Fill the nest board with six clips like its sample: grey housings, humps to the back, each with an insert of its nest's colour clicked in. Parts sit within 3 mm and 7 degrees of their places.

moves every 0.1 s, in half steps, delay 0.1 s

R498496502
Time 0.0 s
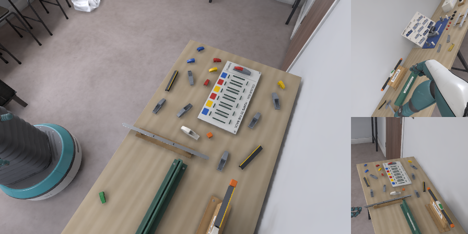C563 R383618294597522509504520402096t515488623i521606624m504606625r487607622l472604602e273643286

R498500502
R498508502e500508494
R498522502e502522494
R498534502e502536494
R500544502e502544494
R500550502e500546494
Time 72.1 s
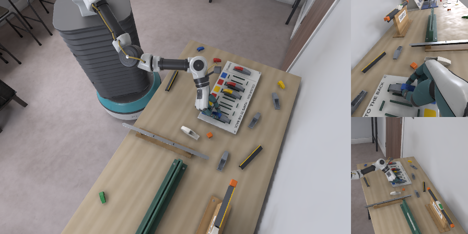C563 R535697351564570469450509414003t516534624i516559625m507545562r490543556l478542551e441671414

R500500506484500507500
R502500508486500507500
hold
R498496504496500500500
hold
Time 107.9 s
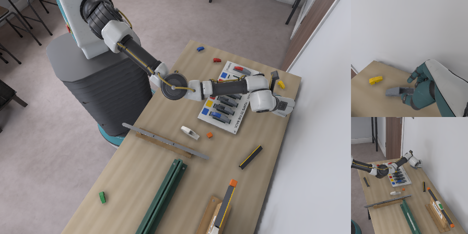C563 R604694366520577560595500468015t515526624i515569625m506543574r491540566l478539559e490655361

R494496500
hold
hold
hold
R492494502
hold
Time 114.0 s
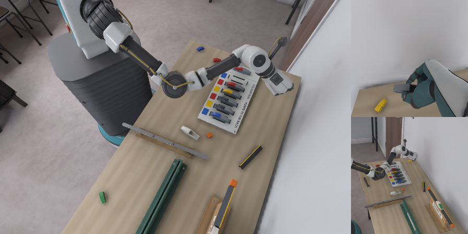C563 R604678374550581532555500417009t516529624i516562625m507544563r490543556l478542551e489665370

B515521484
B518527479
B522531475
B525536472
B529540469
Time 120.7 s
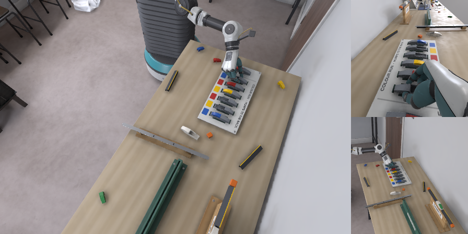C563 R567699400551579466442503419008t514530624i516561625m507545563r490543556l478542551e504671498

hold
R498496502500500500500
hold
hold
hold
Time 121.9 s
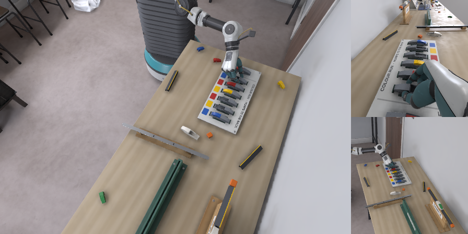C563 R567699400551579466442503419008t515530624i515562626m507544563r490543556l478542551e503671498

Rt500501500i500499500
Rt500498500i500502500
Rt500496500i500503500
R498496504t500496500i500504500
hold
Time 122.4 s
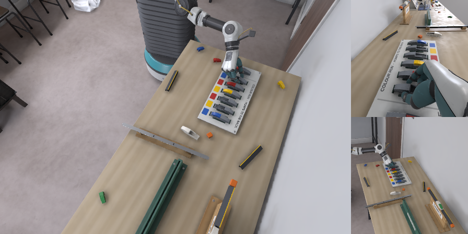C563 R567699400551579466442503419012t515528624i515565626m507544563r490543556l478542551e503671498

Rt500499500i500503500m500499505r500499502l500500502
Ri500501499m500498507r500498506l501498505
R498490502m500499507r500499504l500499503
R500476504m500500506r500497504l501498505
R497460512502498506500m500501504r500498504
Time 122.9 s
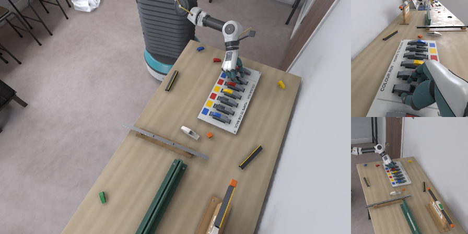C563 R566699400551579466442503419015t515525624i515568625m507543569r490541560l478540555e503671498

R488448531507492522500m500500502
R480448545512486539500m500501502l500500502
R478456549515480549500r500500502
R482468547517478553500
R484478543517478555500r500501501
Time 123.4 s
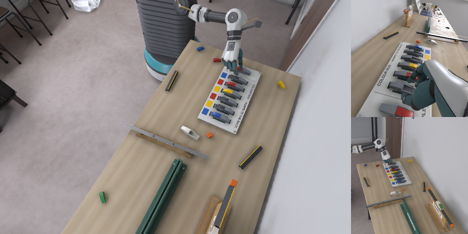C563 R563689407536590475449497414016t515525624i515568625m507544574r490539565l479539559e504669497

R486484541517478557500
R486490541517478555500
R486494541517478555500
R486498541517478555500
R486502543517478555500
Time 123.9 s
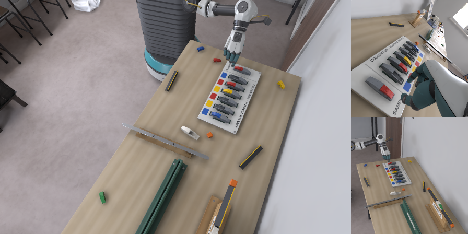C563 R559687417496600492468491406016t515525624i515568625m507544574r490540566l479539560e514665500

R486506543515478555500
R484512547515478555500
R483518551515478553500
R479524553515480551500
R479530551512484539500
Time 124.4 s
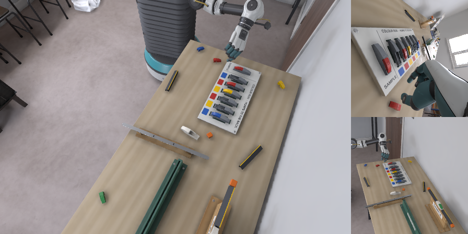C563 R554690429449586501492496400016t515525624i515568625m507544574r490540566l479539560e522666507

R482526541507490528500
R489514525
hold
R498496502
hold
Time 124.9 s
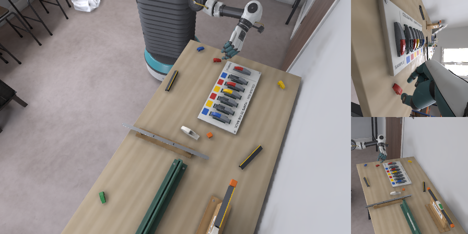C563 R550694435436577501498500400016t515525624i515568625m507544574r490540566l479539560e521670510

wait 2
R484510501t500498500i500502500
R472524499
R464534500502500500500
R466530500
R474522501
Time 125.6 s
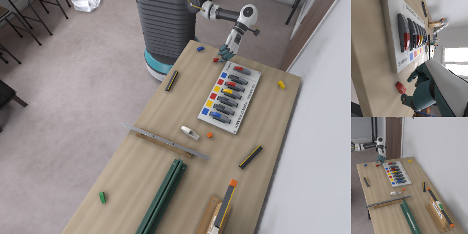C563 R545700435436577502498501400019t515524624i515570625m507544574r490540566l479539560e515674509

R482514503
R492506502
R494502502
hold
hold
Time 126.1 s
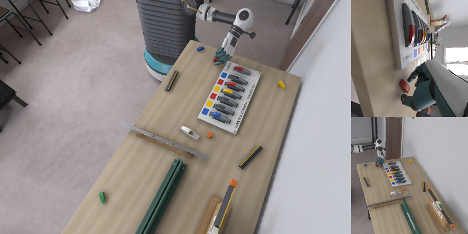C563 R543703435436577502498501400019t515523624i515570625m507544574r490540566l479539560e513676509

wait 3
Rt500505500i500496500
hold
Ri500496500
Rt500503500i500496500
Rt500503500i500496500
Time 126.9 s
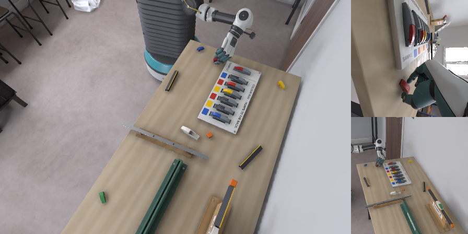C563 R543703435436577502498501400012t515528624i515566625m507544574r490540566l479539560e513676509

Rt500503500i500496500
Rt500503500i500496500
Rt500503500i500496500
Rt500503500i501496500
Rt500499500i500499500
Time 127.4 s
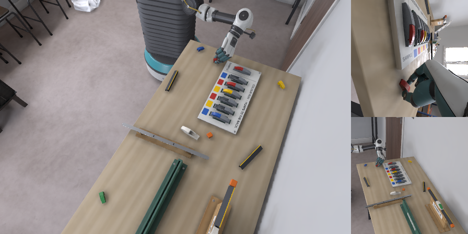C563 R543703435436577502498501400005t515532624i516560626m507544574r490540566l479539560e513676509

Rt500503499i500496499m500500499
Rt501508497i501492497m500500497r500500497l500500498
Rt501511497i502490497l501500497
Rm500500497r500500497
R498488502t501510497m500500497r500500497l501501497
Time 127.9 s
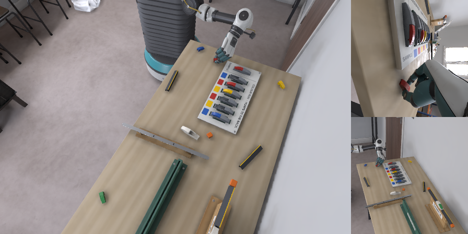C563 R543703435436577502498501400003t515533624i516559625m507544572r490540563l479539557e513676509

R498474502i501490496m500500497r500500497
R500458494500490500500m500500497r500500497l500500498
R501446482500472502500m500500497r500500497l500500498
R501446474500452504500
R499452472500442504500m500500497r500501498l500501498
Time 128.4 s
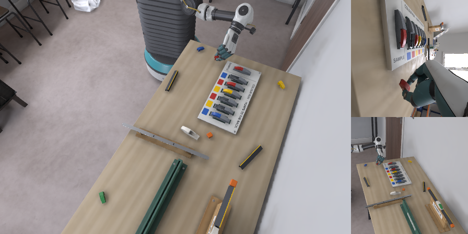C563 R543696432436576495509501400003t515533624i516559625m507544567r490540559l479540554e511676508

R499460474502438504500
R499462476502440502500m500500497l500501498
R499466478502440502500m500501498r499501499
R497468478502440502500
R497468478502438504500
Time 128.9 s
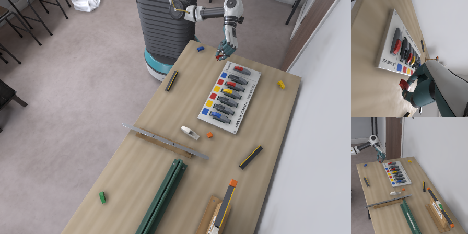C563 R543687425444575465556503417004t515533624i516559625m507545563r490541557l478541551e496678502

R497468476500438504500r500501499
R497468474502438502500
R496470470502440502500
R496468470502444502500
R497474472502456502500
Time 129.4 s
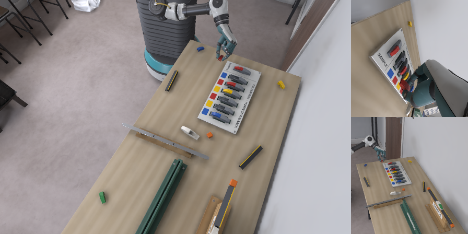C563 R543681417465574442589507455004t515533624i516559625m507545563r490542556l478541551e471665488

R499478478502472500500
R499486488502486498500
hold
hold
hold
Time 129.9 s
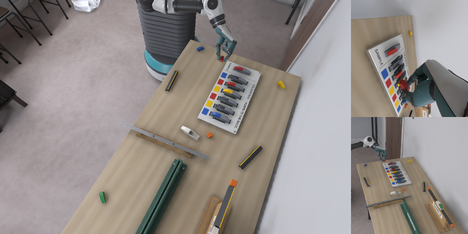C563 R544678413476574438595507471004t515533624i516559625m507545563r490542556l478541551e459646481

hold
hold
hold
R498494500
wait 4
B498497502
B495494505
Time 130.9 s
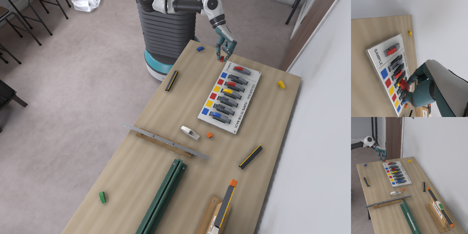C563 R544678413476574438595507471004t515533624i516559625m507545563r490542556l478541551e459646481

B491491507
B488489509
B486485511
B483482514
B481479516
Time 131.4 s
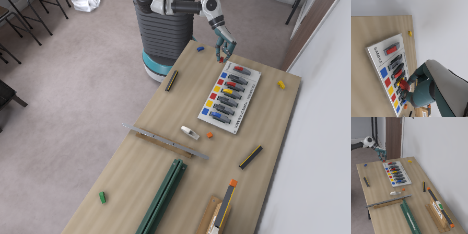C563 R543678411477574437596507473004t515533624i516559625m507545563r490542556l478541551e456646477

R496498502 B479477518
B477475520
B474473521
B472471523
B471469524
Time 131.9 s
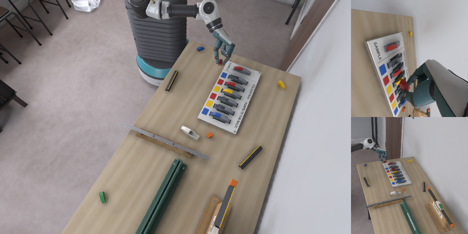C563 R542678408481574436598507480004t515533624i516559625m507545563r490542556l478541551e451646467

B470466526
B468465527
B467464528
B466463529
B466463529
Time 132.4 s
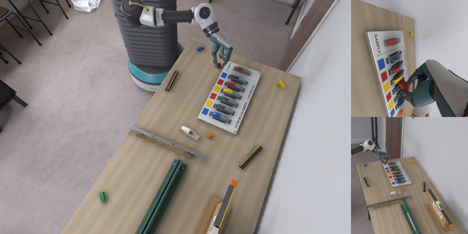C563 R540678402487574435599507489004t515533624i516559625m507545563r490542556l478541551e444646453

B465462529
B465462529
B466462529
B466463529
B467463529
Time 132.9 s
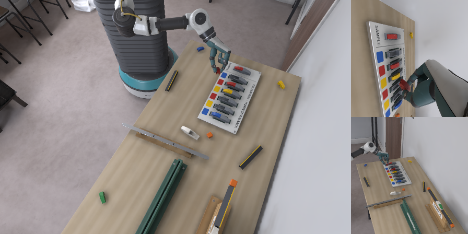C563 R538678396494574433600507499004t515533624i516559625m507545563r490542556l478541551e437646437

B467464528
B468465527
B469467525
B471469524
B473471523
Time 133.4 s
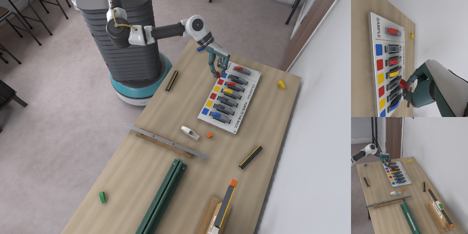C563 R537678389501574433599507509004t515533624i516559625m507545563r490542556l478541551e433646421

B475472522
B477475520
B479478517
B481480516
B483482514
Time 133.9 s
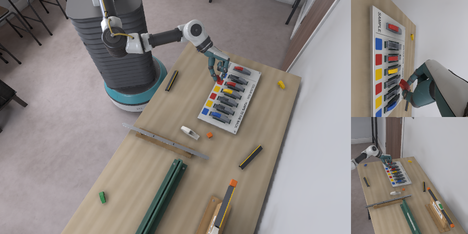C563 R537678385506574434598507516004t515533624i516559625m507545563r490542556l478541551e431646408

B486485512
B489489509
B492492506
B495495504
hold
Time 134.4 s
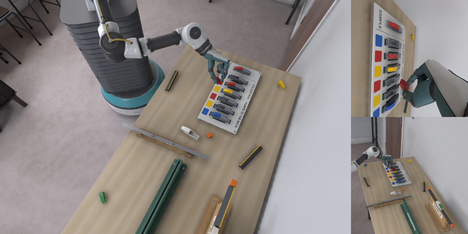C563 R537678383508575434598507520004t515533624i516559625m507545563r490542556l478541551e430646402

hold
hold
R506486506498488504500
R515474511498474508500
R527464517497460510500
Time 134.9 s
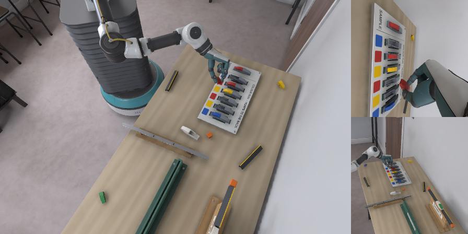C563 R538677383509574434597508522004t515533624i516559625m507545563r490542556l478541551e431646401

R533462520497452510500
R539466522494448508500
R539470516494446506500
R538490502496444502500
R533510484498446500500
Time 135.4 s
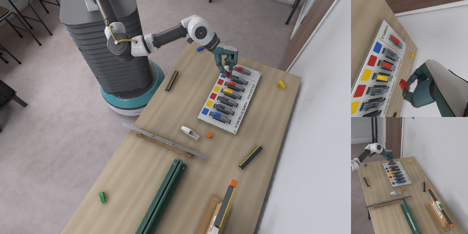C563 R548670387530574439579517560004t515533624i516559625m507545563r490542556l478541551e440650406

R518544463500454500500
R501568448502462502500
R481582441504470502500
R467582448506476502500
R460568460506480500500
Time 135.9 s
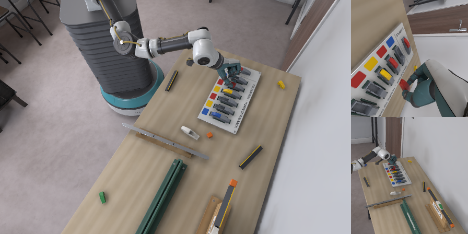C563 R551682379547575453556516581004t515533624i516559625m507545563r490542556l478541551e443650408

R465550474506482498500
R477524487504488496500
R488508497
hold
hold
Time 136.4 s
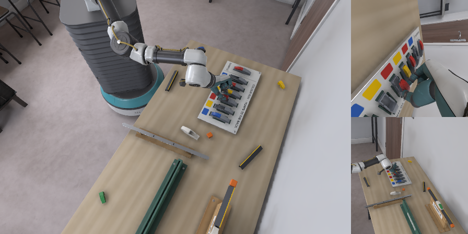C563 R546693372553576462546512588004t515533624i516559625m507545563r490542556l478541551e440648406

Rt502510497i501491497r500501500
hold
R496494504
R494494504
R494494504
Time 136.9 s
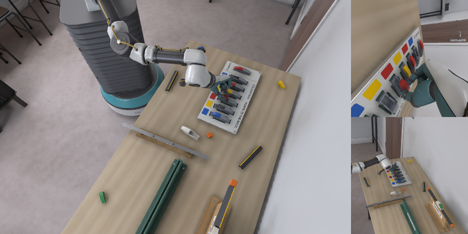C563 R545693373553576462546512588004t516533624i516559625m507545563r490543556l478541551e440648406

hold
hold
R500498498500496502500
R502502500500490504500
R504506504500490504500
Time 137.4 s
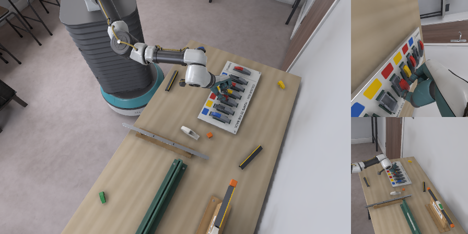C563 R545693372553576463545512589004t516533624i516559625m507545563r490543556l478541551e441648406

R500508504
R498508502
R496508502
R500504504502500500500
R500500506504500498500
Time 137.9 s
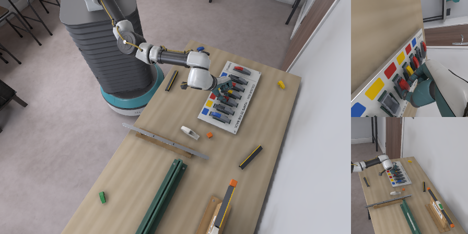C563 R546696372553577465541513590004t516533624i516559625m507545563r490543556l478541551e446650410

R500500504508500496500
R496502500512500493500
R494498498516500491500
R492496498514500493500
R494496500508502496500
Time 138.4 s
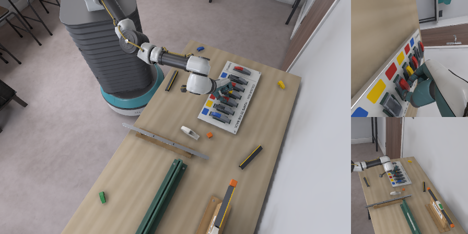C563 R547697372557577472541503591004t516533624i516559625m507545563r490543556l478541551e449650411

hold
hold
hold
hold
Rt500505499i501495499
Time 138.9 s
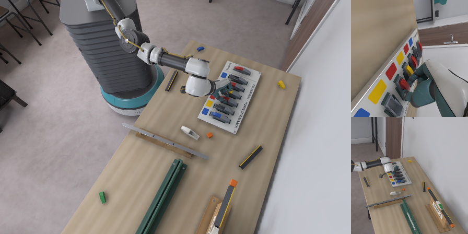C563 R547698372557577473542501591004t516533624i516559625m507545563r490543556l478541551e449649411

Rt500499500i500499500
Rt500498500i500502500
Rt500496500i500503500
hold
hold
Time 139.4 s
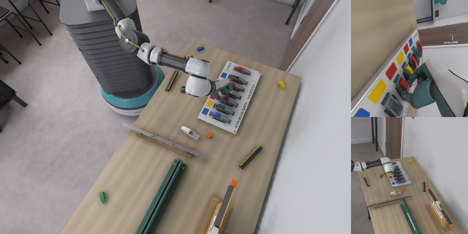C563 R547698372557578473542501591009t516530624i516562625m507545563r490543556l478541551e449649411

Rt501500500
Rt499500500i500502500m500500502r500499502l500499502
R494484504t499499500i499503500m500498506r500500504l500498505
R494466504m500499504r500499504l500499504
R512446501500506500500m499499506r500497504
R546436500500520500500m499500505r500498504l501500502
R567440511500532500500m499500505r500499505
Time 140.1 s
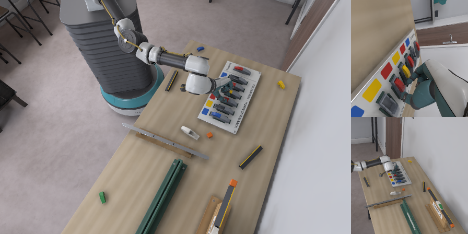C563 R547693372557577472543501590011t515528624i515566625m507544569r490541561l478540555e448648410

R558454529500536500500m500500502l500500502
R536466540498536500500m500500502l500500502
R522470545498538498500
R519472557498544498500l500500501
R514476573500548498500l500500501
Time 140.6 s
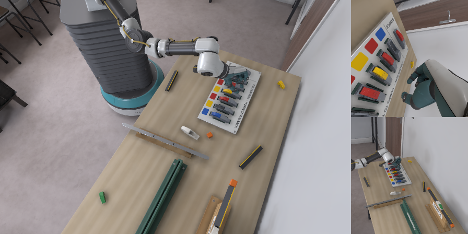C563 R559683376547578457566501575011t515528624i515566625m506543574r490540566l478540558e453652415

R511480590500554500500
R503482598500560500500
R495486606500564498500
R487490609500566498500
R478494613498566498500
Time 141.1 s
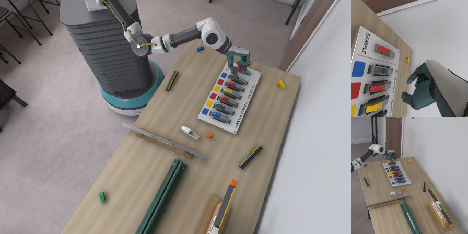C563 R561680396524577442592501540011t515528624i515566625m506543574r490540566l478540559e455667427

R474498615498566500500
R466504618498566500500
R462508618498564502500
R454514620498562502500
R448518619500560502500
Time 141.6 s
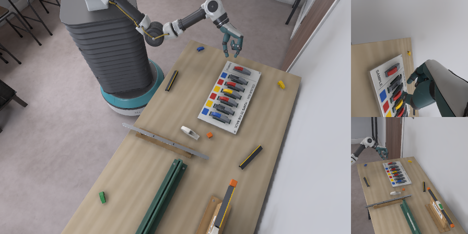C563 R554680423492577437599500487011t515528624i515566625m506543574r490540566l478540559e464678459

R442524613500554502500
R435528605500550502500
R429536600498546502500
R423542592498542502500
R426542576500532504500
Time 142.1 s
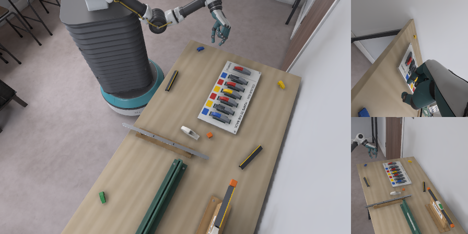C563 R538687452465577447582499443011t515528624i515566625m506543574r490540566l478540559e462682488

R437536555500520502500
R459522530500510502500
R479510513
hold
hold
